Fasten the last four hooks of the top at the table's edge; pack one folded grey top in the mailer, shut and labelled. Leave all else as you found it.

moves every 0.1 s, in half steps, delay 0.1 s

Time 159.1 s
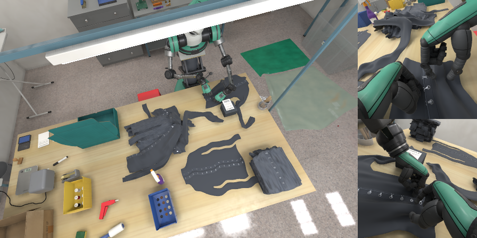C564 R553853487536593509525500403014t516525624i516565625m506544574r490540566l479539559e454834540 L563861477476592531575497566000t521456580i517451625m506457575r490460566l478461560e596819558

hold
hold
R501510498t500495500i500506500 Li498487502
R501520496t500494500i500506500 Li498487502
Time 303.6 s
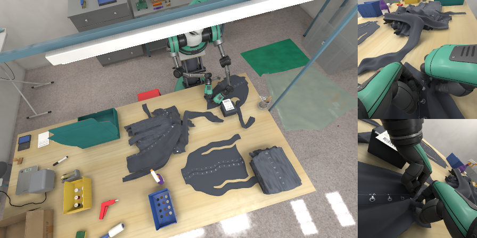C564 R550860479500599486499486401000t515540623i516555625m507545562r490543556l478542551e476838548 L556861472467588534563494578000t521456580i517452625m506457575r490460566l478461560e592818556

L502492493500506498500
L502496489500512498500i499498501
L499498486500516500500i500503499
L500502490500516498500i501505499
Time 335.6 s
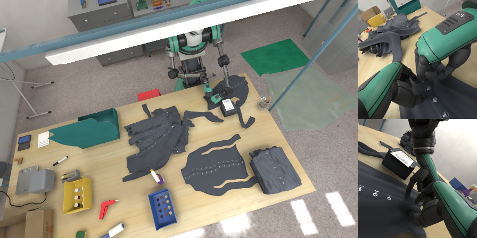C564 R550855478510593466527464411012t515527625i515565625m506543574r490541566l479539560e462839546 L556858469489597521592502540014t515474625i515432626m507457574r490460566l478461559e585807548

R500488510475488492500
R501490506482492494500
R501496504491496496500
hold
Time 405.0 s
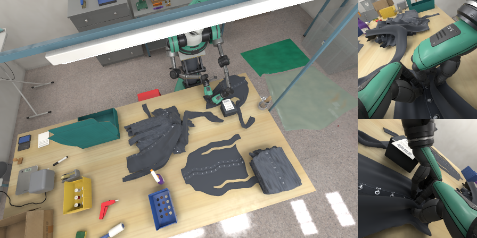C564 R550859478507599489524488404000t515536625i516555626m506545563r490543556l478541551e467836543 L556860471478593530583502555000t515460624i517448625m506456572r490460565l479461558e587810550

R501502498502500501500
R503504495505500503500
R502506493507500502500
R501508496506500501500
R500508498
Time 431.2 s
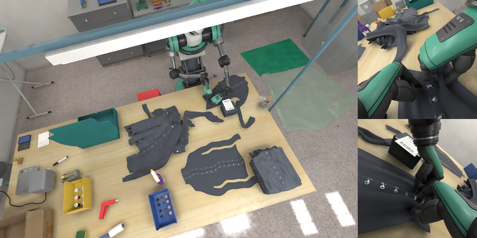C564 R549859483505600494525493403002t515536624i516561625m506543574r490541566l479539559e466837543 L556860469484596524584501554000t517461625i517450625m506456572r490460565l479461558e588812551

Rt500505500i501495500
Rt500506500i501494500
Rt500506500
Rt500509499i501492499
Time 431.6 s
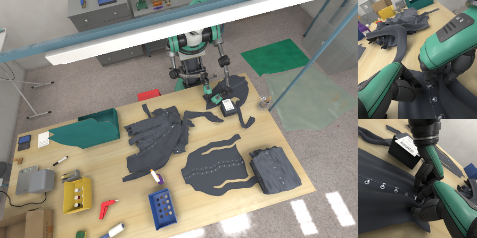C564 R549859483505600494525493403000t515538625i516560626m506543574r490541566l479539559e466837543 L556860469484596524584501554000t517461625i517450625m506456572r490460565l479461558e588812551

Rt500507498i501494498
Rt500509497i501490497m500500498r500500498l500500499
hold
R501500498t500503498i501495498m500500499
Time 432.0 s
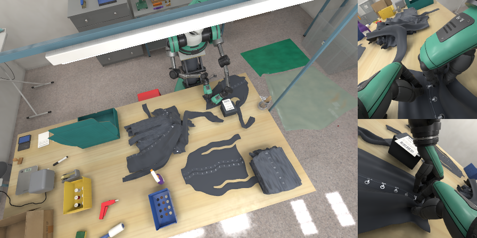C564 R549859483505600494525492403000t515539626i516559627m506543574r490541566l478539559e466837543 L556860469484596524584501554000t517461625i517450625m506456572r490460565l479461558e588812551

R501498498t500495499i500502499m500500501r500500501l501500500
Rt500491499i500506499m500500502l501500501
R500494500498500499500t499491499i499506499
R499482504489500498500
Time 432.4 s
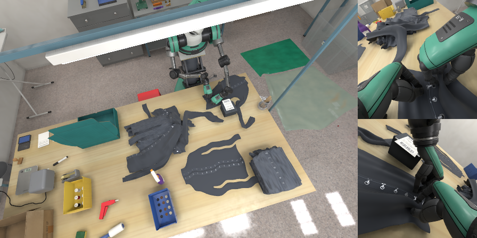C564 R549859482505600494525493403003t515534625i516561626m506544574r490541565l479539559e466837543 L556860469484596524584501554000t517461625i517450625m506456572r490460565l479461558e588812551

R496474509483500496500t500498500
R497474515476498494500
R496482515474494494500
R498490517474492494500
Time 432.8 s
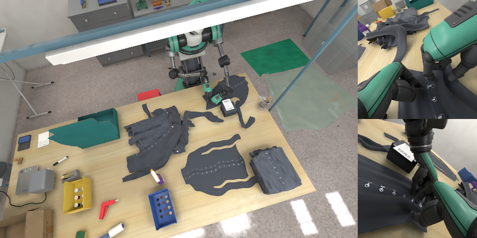C564 R549854484508598483525482405011t515529625i515565625m507544574r490541566l479539559e463838545 L556860469484596524584501554000t517461625i517450625m506456572r490460565l479461558e588812551

R498494517474490494500
R498496519473490492500
R496496517473490492500
R498498517474490494500
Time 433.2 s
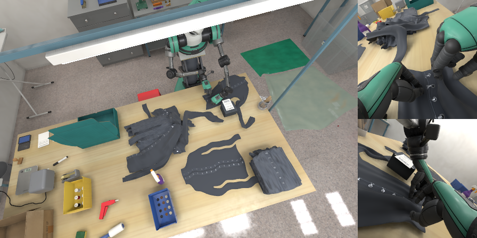C564 R549852487514593466529463412011t515529625i515565625m507544574r490541566l479539559e456840548 L556860469484596524584501554000t517461625i517450625m506456572r490460565l479461558e588812551

R499496513478490495500
R500500508
R498500500496498499500
hold
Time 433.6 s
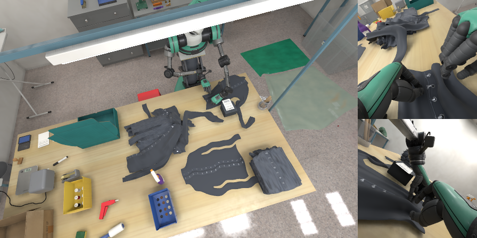C564 R548851489519586454533450420011t515529625i515565625m507544574r490541566l479539559e450841551 L556860469484596524584501554000t517461625i517450625m506456572r490460565l479461558e588812551

hold
hold
Rt508503500i500507501m500500502
Rt533518495i499528499m499504522r500498509l500499503
Rt548536481i505557489m496539549r497512539l498502521
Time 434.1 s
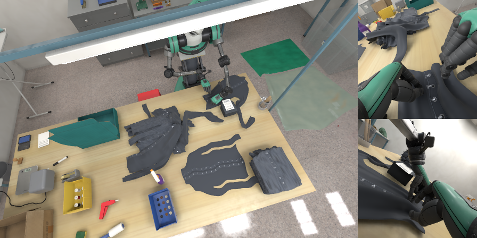C564 R548851489519586453533449420011t520530625i515569626m507543576r490540566l479539559e450841551 L556860469484596524584501554000t517461625i517450625m506456572r490460565l479461558e588812551

Rt542552465i506563477m496591537r493558553l490526542
Rt513556456i509548473m498599507r491601523l481571531
Rt490543465i509524481m503566482l483576507
Rt493520482i506509492m502523485r500545481l486551487
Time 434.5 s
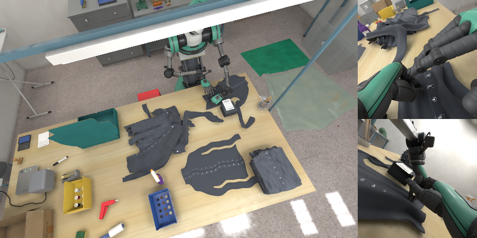C564 R548851489519586453533449420033t568589586i522638603m502637617r482616618l466585605e450841551 L556860469484596524584501554000t517461625i517450625m506456572r490460565l479461558e588812551

Rt495506496i501497504m501502498r501509493l497517489
Rt499490508i493471523m500475514r502487508l499500500
Rt490476513i490439530m500422510r503445516l504477512
Rt480462511i493419519m501407477r506410489l513436504
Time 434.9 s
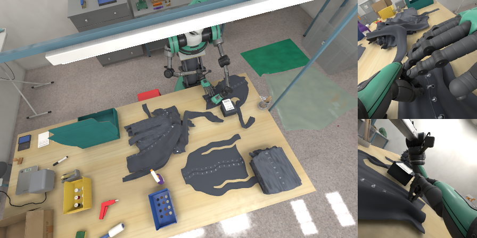C564 R548851489519586453533449420017t558597581i521626614m504631619r483630610l459615592e450841551 L556860469484596524584501554000t517461625i517450625m506456572r490460565l479461558e588812551

Rt468455498i498435505m502430452r506421458l517429476
Rt474466494i501464496m502472458r505459448l512451459
Rt482479493i501488497l508484468
Rt494493498m501498494
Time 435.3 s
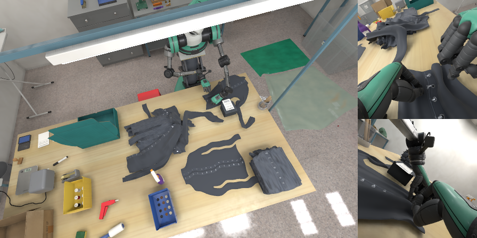C564 R548851489519586453533449420000t527550584i517551625m506544578r490540572l476540569e450841551 L556860469484596524584501554000t517461625i517450625m506456572r490460565l479461558e588812551

Rt496497498i500498500l501500494
R500510500t498498499l500500496
R500522500498500499500e495500503
R500532500i500499500e491502506
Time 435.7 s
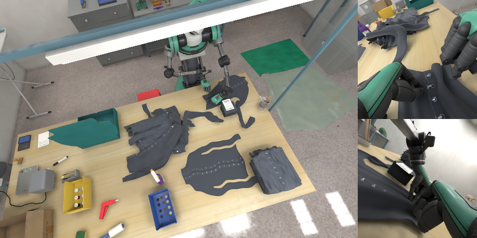C564 R548852489519586453533449420000t522545581i517549625m507543574r490540567l478539560e450841551 L556860469484596524584501554000t517461625i517450625m506456572r490460565l479461558e588812551

R501532498495500497500e494504508
R500530498
R500526500
R500520498
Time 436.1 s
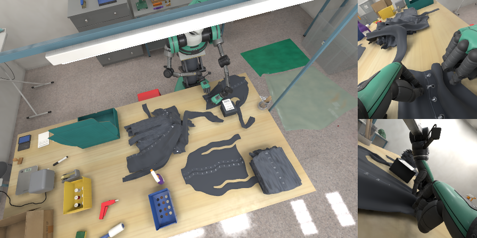C564 R548858489520585451532447422000t521544581i517548625m507543574r490540567l478539560e448842553 L556860469484596524584501554000t517461625i517450625m506456572r490460565l479461558e588812551

R502516500
R502510500
hold
hold
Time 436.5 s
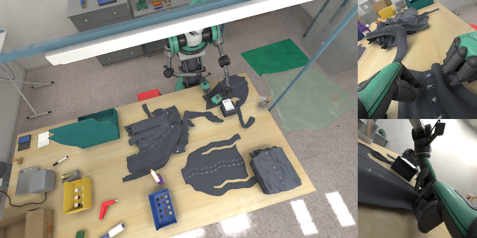C564 R549861489520585451532447422000t521544581i517548625m507543574r490540567l478539560e448842554 L556860469484596524584501554000t517461625i517450625m506456572r490460565l479461558e588812551

R500500498
hold
R500502498
R500506498
R500510498
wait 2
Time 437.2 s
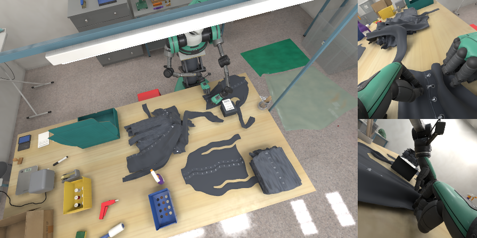C564 R548861489520585451532447422000t521544581i517548625m507543574r490540567l478539560e448843554 L556860469484596524584501554000t517461625i517450625m506456572r490460565l479461558e588812551

R497506505
R495506514
R493506520
R493506522
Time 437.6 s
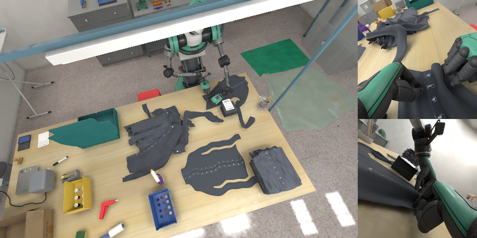C564 R548862490520584451532447422000t521544581i517550625m507543574r490540567l478539560e448843555 L556860469484596524584501554000t517461625i517450625m506456572r490460565l479461558e588812551

R491506521
R493506520i501496499
R493506520
R493506520i501495498
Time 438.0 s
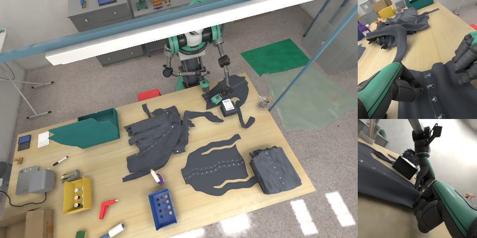C564 R546862495520584450532446422000t521544581i517551625m507543574r490540567l478539560e446843557 L556860469484596524584501554000t517461625i517450625m506456572r490460565l479461558e588812551

R495506514
Ri501494498
hold
Ri501494498
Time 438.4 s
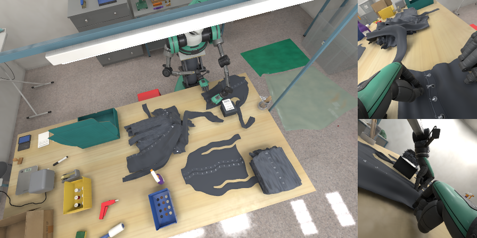C564 R546862497520584450532446422000t521544581i517550625m507543574r490540567l478539560e445844559 L556860469484596524584501554000t517461625i517450625m506456572r490460565l479461558e588812551

R500506500
R499498502500500500500
R497484505i500494498e497496495
R498472499498500499500e495492489
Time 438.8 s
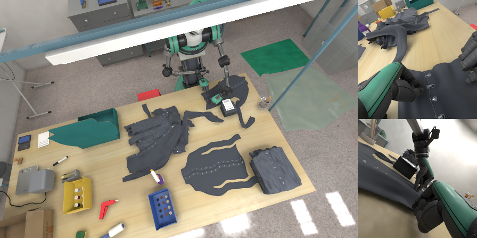C564 R545861498520584450532446422000t521544581i518547624m507543574r490540567l478539560e444844559 L556860469484596524584501554000t517461625i517450625m506456572r490460565l479461558e588812551

R498466482495500497500i500499500
R495474464495500497500i500502501
R493482454496500499500
R494488450494500499500i500502501
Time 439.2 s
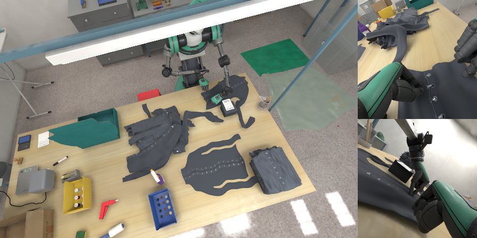C564 R545855494522583448531444424000t521544580i518546624m507543574r490540567l478539560e444842556 L556860469484596524584501554000t517461625i517450625m506456572r490460565l479461558e588812551

R493492448493500498500i499502501
R493500448495500497500
R493508448495500497500
R497516453496500499500
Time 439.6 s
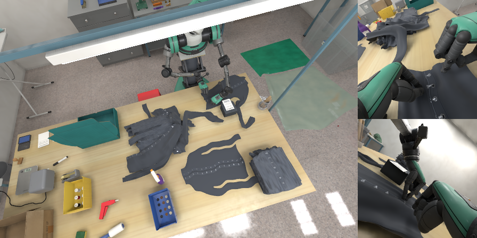C564 R543854483522580445531440426000t521544580i517548625m507543574r490540567l478539560e443841553 L556860469484596524584501554000t517461625i517450625m506456572r490460565l479461558e588812551

R498524457496500499500e502494489
R498526467e502496491
R498526482498500499500
R501522496
